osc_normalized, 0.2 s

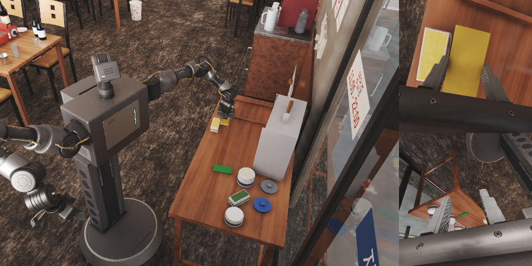R 300 -409 390, 0 44 -90, -100 1 0, 46. L 274 759 92, -16 39 -91, 93 38 0, 53. Base. Camera 1003 -757 1411, -39 64 -66, 82 57 7

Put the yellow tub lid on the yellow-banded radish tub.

[0.000, 0.000, 0.000, 0.000, 0.000, 0.000, 0.16, -0.009, 0.018, 0.001, -0.002, 0.000, 0.005, 0.22, 0.000, 0.000, 0.000]
